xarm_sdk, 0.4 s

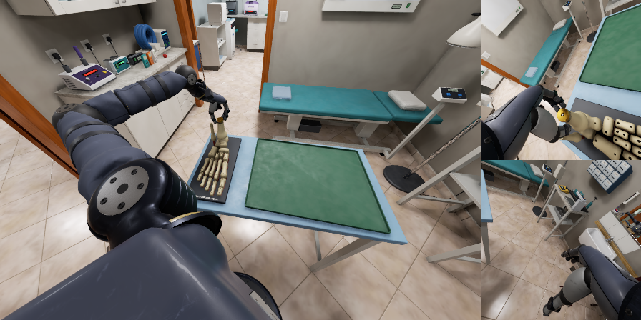R 383 -492 285, 0 0 -100, 99 -17 0, 96, tips 15 -12 123, 21 106 124, 4 106 125, -13 107 122, -28 104 102. L 420 597 188, -1 0 -100, -100 -3 1, 32, tips 15 -23 125, 24 -70 126, 6 -69 125, -10 -40 66, -21 -39 59. Base. Head 51 48. Camera 100 62 592, 43 52 -74, 77 -63 0
right.set_servo_cartesian([383.3, -491.8, 285.2, 179.9, -0.2, 80.2])
right.set_gripper_position(850)
right.move_thumb(14.9, -12.1, 123.1)
right.move_index(21.1, 105.7, 124.2)
right.move_middle(3.9, 106.3, 125.3)
right.move_ring(-12.5, 106.7, 121.6)
right.move_little(-28.2, 104.4, 102.2)
left.set_servo_cartesian([419.7, 596.8, 188.4, 179.5, 0.2, -88.2])
left.set_gripper_position(279)
left.move_thumb(14.8, -23.3, 124.6)
left.move_index(23.8, -70.2, 125.5)
left.move_middle(6.0, -69.4, 125.2)
left.move_ring(-9.6, -40.5, 65.7)
left.move_little(-21.5, -38.7, 59.4)
base.move(0.0, 0.0, 0.0)
head.move(50.6, 47.6)

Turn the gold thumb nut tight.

right.set_servo_cartesian([383.7, -492.1, 284.9, 179.9, -0.3, 80.3])
right.move_thumb(14.9, -12.0, 123.1)
left.set_servo_cartesian([420.3, 595.7, 188.7, 179.7, -0.2, -47.1])
left.move_thumb(14.9, -23.2, 124.6)
left.move_index(24.0, -69.4, 125.5)
left.move_ring(-9.6, -40.5, 65.8)
left.move_little(-21.3, -38.7, 59.4)
head.move(50.5, 47.6)
